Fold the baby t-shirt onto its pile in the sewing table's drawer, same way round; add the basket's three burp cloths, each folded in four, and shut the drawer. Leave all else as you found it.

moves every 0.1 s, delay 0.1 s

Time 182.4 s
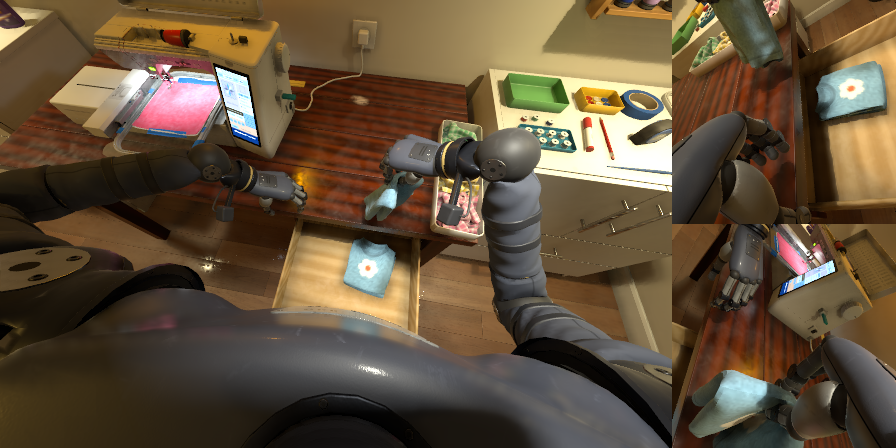C565 R535604327496597525413484547001t517536625i522552626m508551626r487547622l472549609e594616262 L470635324500600500402500481060t515491624i521416625m504416625r487416622l472413609e378567286

R499502494501486496500
R499502493501486496500e503496505
R499501493500486496500e502496507
R498501494500486496500e503494508
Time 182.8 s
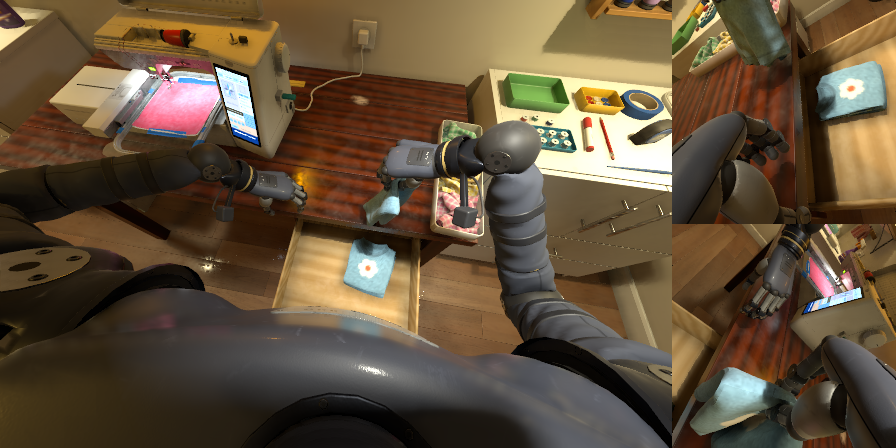C565 R534605324497597525404490527001t517536625i522552626m508551626r487547622l472549609e596613264 L470635324500600500402500481060t515491624i521416625m504416625r487416622l472413609e378567286

R498502494500486496500e503494507
R499502494500485496500e503494507
R499501494500485496500e502494508
R499501493500486495500e503494508
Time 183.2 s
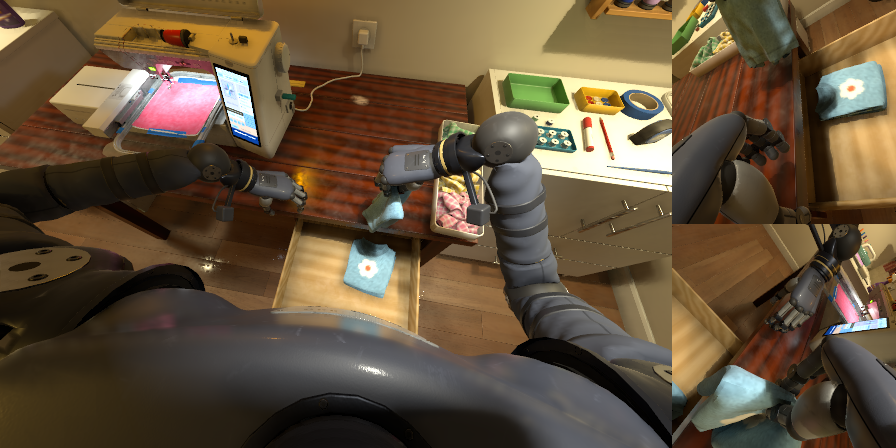C565 R533606321497597525400496505001t517536625i522552626m508551626r487547622l472549609e598611267 L470635324500600500402500481060t515491624i521416625m504416625r487416622l472413609e378567286

R499501493500486495500e508490509
R499502494500486496500e513486510
R499502494500486496500e510488510
R499501494500486496500e508487510
